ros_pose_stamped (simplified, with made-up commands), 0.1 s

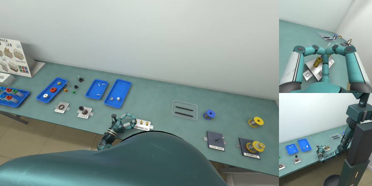R 355 143 80, 71 -70 2, -70 -71 -4, 0, tips 0 -9 137, 7 4 137, -8 4 137. Base. Camera 96 24 817, 51 19 -84, 34 -94 0
pose: {position: {x: 0.3547, y: 0.1427, z: 0.0805}, orientation: {x: 0.644, y: -0.279, z: 0.664, w: 0.259}}
gripper: {position: 0.0003}
thumb: {thumb_x: 0.0000, thumb_y: -0.0087, thumb_z: 0.1366}
index: {index_x: 0.0067, index_y: 0.0038, index_z: 0.1370}
middle: {middle_x: -0.0078, middle_y: 0.0045, middle_z: 0.1370}
base: {forward: 0.0000, left: 0.0000, turn_left: 0.000}

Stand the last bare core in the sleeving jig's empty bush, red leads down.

pose: {position: {x: 0.3547, y: 0.1428, z: 0.0724}, orientation: {x: 0.645, y: -0.280, z: 0.663, w: 0.259}}
gripper: {position: 0.0000}
thumb: {thumb_x: 0.0000, thumb_y: -0.0039, thumb_z: 0.1338}
index: {index_x: 0.0016, index_y: 0.0008, index_z: 0.1330}
middle: {middle_x: -0.0028, middle_y: 0.0015, middle_z: 0.1329}
base: {forward: 0.0001, left: 0.0000, turn_left: 0.000}
